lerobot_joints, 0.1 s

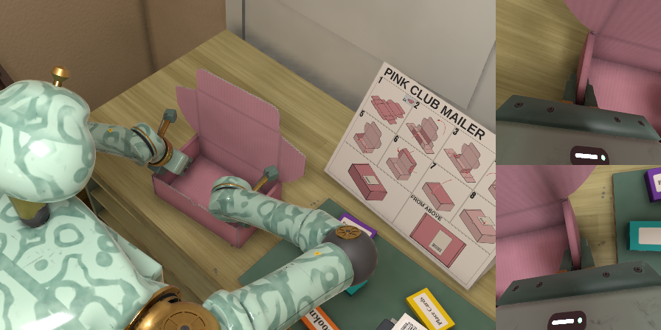R joints 83 20 -110 103 61 -87 125, 495 -62 28, 56 -1 -83, 1 -100 2, 10. L joints 50 42 -71 113 52 -94 97, 491 178 28, 55 2 -83, 0 -100 -2, 10. Torso joints 384. Base. Camera -128 -483 1118, 50 38 -78, 60 -80 0
{"right_j1.pos": 82.7, "right_j2.pos": 20.1, "right_j3.pos": -110.4, "right_j4.pos": 103.2, "right_j5.pos": 61.3, "right_j6.pos": -86.9, "right_j7.pos": 124.8, "right_grip.pos": 9, "left_j1.pos": 50.1, "left_j2.pos": 41.6, "left_j3.pos": -70.8, "left_j4.pos": 113.2, "left_j5.pos": 52.3, "left_j6.pos": -94.1, "left_j7.pos": 96.7, "left_grip.pos": 9, "t1.pos": 383.7, "forward.pos": 0.0, "left.pos": 0.0, "turn_left.pos": 0.0}

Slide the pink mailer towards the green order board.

{"right_j1.pos": 82.3, "right_j2.pos": 19.0, "right_j3.pos": -110.9, "right_j4.pos": 102.4, "right_j5.pos": 61.0, "right_j6.pos": -88.6, "right_j7.pos": 126.0, "right_grip.pos": 8, "left_j1.pos": 50.2, "left_j2.pos": 41.2, "left_j3.pos": -71.0, "left_j4.pos": 112.7, "left_j5.pos": 52.4, "left_j6.pos": -95.1, "left_j7.pos": 97.1, "left_grip.pos": 8, "t1.pos": 383.5, "forward.pos": -1.3, "left.pos": -3.3, "turn_left.pos": -0.5}
